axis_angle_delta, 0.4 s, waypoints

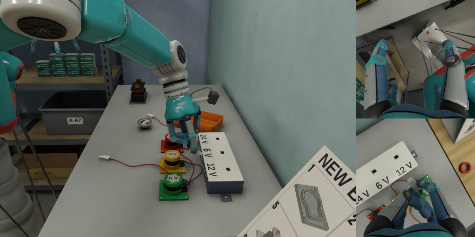R 484 -493 110, 10 -38 -92, -96 22 -19, 0, tips 0 24 80, 12 0 126, 0 -4 97, -12 0 125. L 277 87 254, 0 0 -100, 0 -100 0, 126, tips 0 73 123, 73 0 123, 0 -73 123, -73 0 123. Base. Camera 194 -931 441, 45 78 -44, 87 -49 1

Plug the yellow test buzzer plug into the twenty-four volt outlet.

right position: 2.9 2.0 0.0; rotation: -0.19 0.14 0.97 36.5; gripper: 0.0; thumb: 0.0 0.0 0.4; index: -0.8 0.0 -0.5; middle: 0.0 -0.6 -0.8; ring: 0.8 0.0 -0.4
left position: 0.0 0.0 0.0; rotation: -0.11 -0.99 0.02 0.1
base: 0.0 0.0 0.0
